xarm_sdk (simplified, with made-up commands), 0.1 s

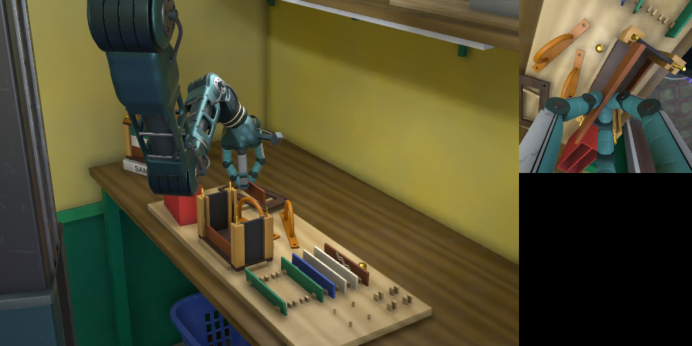R 306 415 185, 6 2 -100, -94 -34 -6, 1, tips 0 -12 153, 6 4 150, -6 4 152. Base. Camera 69 -985 813, 18 90 -39, 98 -19 -1
arm.set_servo_cartesian([306.0, 415.0, 185.3, -176.4, -0.3, -70.4])
arm.set_gripper_position(6)
arm.move_thumb(0.0, -12.1, 152.9)
arm.move_index(6.4, 3.7, 150.4)
arm.move_middle(-6.2, 3.6, 151.7)
base.move(0.0, 0.0, 0.0)

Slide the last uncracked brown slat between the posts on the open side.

arm.set_servo_cartesian([306.6, 415.2, 178.4, -176.2, 0.1, -70.3])
arm.set_gripper_position(193)
arm.move_thumb(0.0, 18.6, 132.1)
arm.move_index(-23.0, -13.2, 123.0)
arm.move_middle(25.4, -14.9, 121.3)
